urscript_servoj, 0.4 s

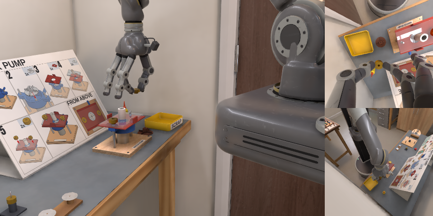R joints 17 35 13 93 -26 62 -107, 645 -76 970, 0 0 -100, 0 100 0, 19, tips 0 -22 175, 30 95 177, 0 20 178, -30 95 176. Torso joints 770. Base. Camera -166 600 1192, 69 -67 -27, -70 -71 -1
servoj([0.2907, 0.6112, 0.2228, 1.6158, -0.4559, 1.0867, -1.8723])
rq_move(224)
set_thumb([0.000, -0.022, 0.175])
set_index([0.030, 0.095, 0.177])
set_middle([0.000, 0.020, 0.178])
set_ring([-0.030, 0.095, 0.176])
set_torso([0.770])
set_base([0.000, 0.000, 0.0000])

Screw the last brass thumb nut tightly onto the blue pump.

servoj([0.1977, 0.5068, 0.2304, 1.8337, -0.4076, 0.9539, -1.6290])
rq_move(249)
set_thumb([0.000, -0.013, 0.173])
set_middle([0.000, 0.005, 0.173])
set_ring([-0.030, 0.094, 0.176])
set_base([0.000, 0.000, -0.0004])
